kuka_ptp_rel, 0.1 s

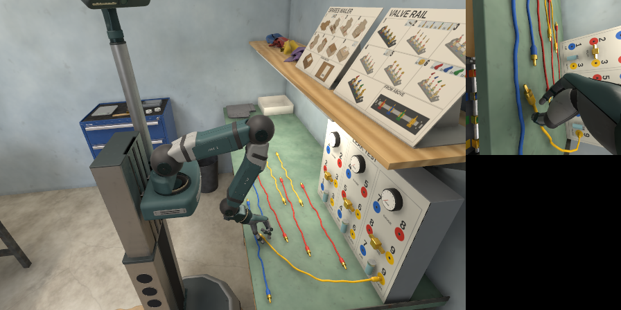R joints 3 67 139 -74 -46, 410 -29 25, 29 -45 -85, 84 54 0, 12, tips 15 27 124, 15 65 126, 6 43 74. Torso joints 780. Base. Camera 264 -769 909, 3 86 -52, 100 -7 -6

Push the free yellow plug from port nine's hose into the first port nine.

PTP_REL {A1 -0.02, A2 0.57, A3 -0.43, A4 -0.15, A5 0.01}
GRIP(6.0)
SET_thumb({thumb_x 0.0, thumb_y 1.0, thumb_z 0.0})
SET_index({index_x 0.0, index_y -1.6, index_z 0.0})
